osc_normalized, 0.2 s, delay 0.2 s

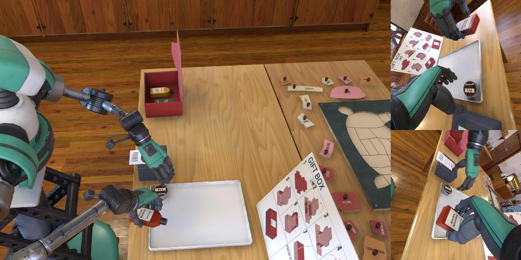R 412 -248 935, 15 -9 -98, 47 88 0, 48, tips 16 12 124, 21 75 125, 4 75 125, -12 76 122, -27 71 109. L 462 -61 903, 15 9 -98, -47 89 1, 70, tips 15 -4 125, 21 -89 125, 4 -89 126, -12 -90 121, -27 -92 108. Base. Camera 464 -944 1892, 12 74 -66, 99 -16 -1

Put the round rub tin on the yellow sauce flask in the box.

[0.000, 0.000, 0.000, 0.000, 0.000, 0.000, 0.32, 0.000, 0.000, 0.000, 0.000, 0.000, 0.000, 0.000, 0.000, 0.000, 0.000, 0.000, 0.000, 0.000, 0.000, 0.000, 0.000, 0.000, 0.000, 0.000, 0.000, 0.000, -0.46, 0.000, 0.000, 0.000, 0.000, 0.000, 0.000, 0.000, 0.000, 0.000, 0.000, 0.000, 0.000, 0.000, 0.000, 0.000, 0.000, 0.000, 0.000]
